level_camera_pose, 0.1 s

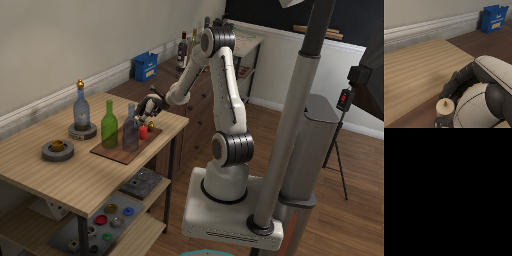R -177 806 1473, -55 82 -13, -23 0 97, 32, tips 22 38 177, 34 90 178, 9 92 178, -14 57 90, -30 56 81. Base. Camera 864, 5 49 87, 99 -11 0
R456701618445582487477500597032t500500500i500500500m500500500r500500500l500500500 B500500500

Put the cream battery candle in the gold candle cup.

R456698618445582487477500597017t501507499i499497499m500496498r500500496l500501497
